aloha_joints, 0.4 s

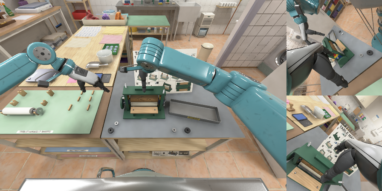R joints 76 13 -71 100 38 -99 73, 503 -6 243, 0 0 -100, 100 0 0, 96, tips 16 -11 123, 21 106 124, 4 99 127. L joints 65 57 -57 102 100 -71 -55, 460 224 223, 17 0 -99, 0 100 0, 70, tips 15 13 123, 15 -101 125, 6 -44 74. Torso joints 403. Base. Head 0 50. Camera 116 0 595, 64 0 -77, 0 -100 0
[1.135, 0.996, -0.990, 1.787, 1.746, -1.244, -0.962, 0.73, 0.015, 0.013, 0.123, 0.015, -0.101, 0.125, 0.006, -0.044, 0.074, 1.329, 0.225, -1.231, 1.738, 0.666, -1.729, 1.269, 1.00, 0.016, -0.011, 0.123, 0.021, 0.106, 0.124, 0.004, 0.099, 0.127, 0.403, 0.000, 0.000, 0.000, -0.001, 0.874]

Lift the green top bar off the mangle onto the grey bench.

[1.135, 0.996, -0.990, 1.787, 1.746, -1.243, -0.963, 0.59, 0.015, -0.002, 0.125, 0.015, -0.094, 0.125, 0.006, -0.044, 0.074, 1.333, 0.230, -1.249, 1.738, 0.670, -1.715, 1.281, 0.89, 0.015, 0.001, 0.124, 0.021, 0.097, 0.125, 0.004, 0.096, 0.125, 0.403, 0.000, 0.000, 0.000, -0.003, 0.874]
